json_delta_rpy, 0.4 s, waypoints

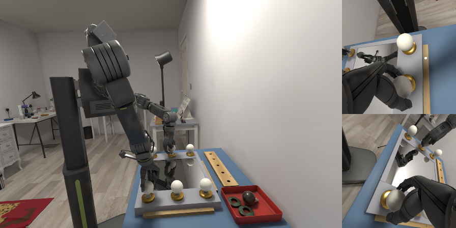R 143 -402 93, -22 -27 -94, 70 63 -34, 57, tips 13 4 104, 20 74 106, 5 74 105, -8 34 52, -18 33 47. L 415 -127 90, 48 10 -87, 82 29 49, 58, tips 13 -4 104, 21 -74 105, 5 -74 105, -8 -34 51, -18 -33 46. Base. Camera -45 -953 506, 48 85 -20, 87 -50 -4

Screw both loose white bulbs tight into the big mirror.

{"right": {"position": {"x": -0.9, "y": 1.2, "z": -0.5}, "rotation": {"roll": -2.9, "pitch": 2.9, "yaw": 55.4}, "grip": 0.72, "thumb": {"thumb_x": 0.3, "thumb_y": -0.2, "thumb_z": 0.0}, "index": {"index_x": 0.0, "index_y": 0.8, "index_z": 0.0}, "middle": {"middle_x": 0.0, "middle_y": -0.2, "middle_z": 0.0}, "ring": {"ring_x": 0.0, "ring_y": -0.1, "ring_z": 2.7}, "little": {"little_x": 0.7, "little_y": -0.5, "little_z": 2.3}}, "left": {"position": {"x": 0.8, "y": -1.2, "z": 0.5}, "rotation": {"roll": -0.4, "pitch": 0.2, "yaw": 63.0}, "grip": 0.71, "thumb": {"thumb_x": 0.2, "thumb_y": -0.2, "thumb_z": 0.0}, "index": {"index_x": -1.0, "index_y": 0.0, "index_z": 0.0}, "middle": {"middle_x": 0.5, "middle_y": -0.5, "middle_z": 0.0}, "ring": {"ring_x": 0.0, "ring_y": 0.2, "ring_z": 4.7}, "little": {"little_x": 0.5, "little_y": 0.0, "little_z": 2.6}}, "base": {"forward": -0.1, "left": -0.1, "turn_left": 0.0}}
